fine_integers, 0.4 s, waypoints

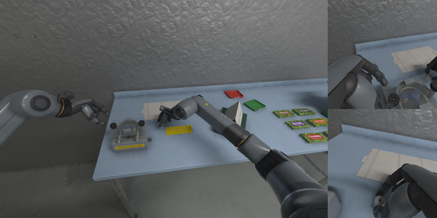R 635 -129 887, 3 47 -88, 97 -21 -8, 4, tips 17 33 123, 25 62 124, 6 45 63, -14 43 56. L 586 123 1027, -13 -55 -82, -99 11 9, 19, tips 17 -21 123, 26 -71 125, 6 -44 75, -13 -40 67. Base. Head -14 39. Camera 133 -21 1405, 75 -19 -63, -25 -97 0
63483,-12890,88717,-21540,-16947,-4557,443,1716,3255,12293,2487,6192,12424,560,4503,6331,-1359,4307,5612,58553,12294,102742,17628,-19157,4536,1932,1668,-2141,12328,2568,-7067,12459,560,-4378,7508,-1310,-4019,6657,0,0,0,-2480,6822

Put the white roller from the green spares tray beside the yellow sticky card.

63403,-12948,86741,-21563,-16941,-4580,0,1757,3353,12244,2487,6094,12374,560,4505,6322,-1343,4264,5650,58557,12323,102776,17630,-19153,4548,1977,1656,-2099,12351,2581,-7083,12462,560,-4382,7470,-1303,-4016,6583,5,0,4,-2468,6815
